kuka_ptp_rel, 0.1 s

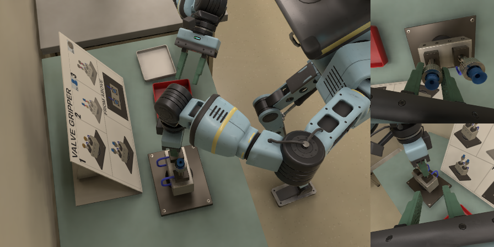R joints 94 10 -47 119 -135 88 30, 499 70 244, 52 64 -56, 77 -64 0, 38. L joints -48 144 85 86 -81 92 -158, 578 211 148, 1 0 -100, 45 89 0, 31. Torso joints 354. Base. Camera 729 820 1284, -15 -50 -85, -95 30 -1

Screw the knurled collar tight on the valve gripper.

L: PTP_REL {A1 0.07, A2 0.01, A3 -0.08, A4 0.17, A5 -0.17, A6 -0.04, A7 0.14}
L: GRIP(46.5)
